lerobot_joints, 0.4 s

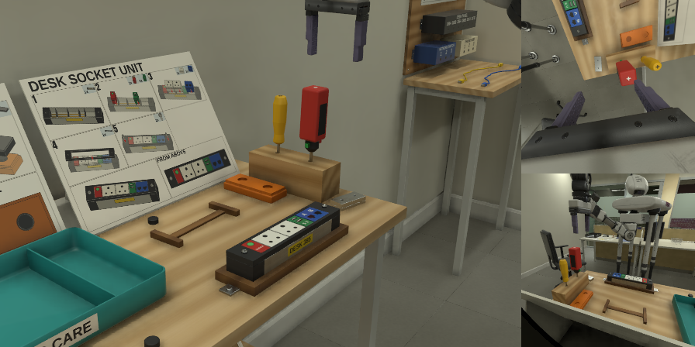R joints 37 120 -79 74 -65 107 -67, 778 51 1104, 2 -2 -100, 94 35 1, 90. Torso joints 543. Base. Camera -115 748 1281, 80 -48 -35, -51 -86 1
{"j1.pos": 37.2, "j2.pos": 119.7, "j3.pos": -79.2, "j4.pos": 74.4, "j5.pos": -64.7, "j6.pos": 106.7, "j7.pos": -66.9, "grip.pos": 82, "t1.pos": 543.0, "forward.pos": 0.0, "left.pos": 0.0, "turn_left.pos": 0.0}

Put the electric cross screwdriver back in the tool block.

{"j1.pos": 37.9, "j2.pos": 120.2, "j3.pos": -78.5, "j4.pos": 75.2, "j5.pos": -63.8, "j6.pos": 107.2, "j7.pos": -66.3, "grip.pos": 82, "t1.pos": 542.8, "forward.pos": 0.1, "left.pos": 0.0, "turn_left.pos": 0.0}
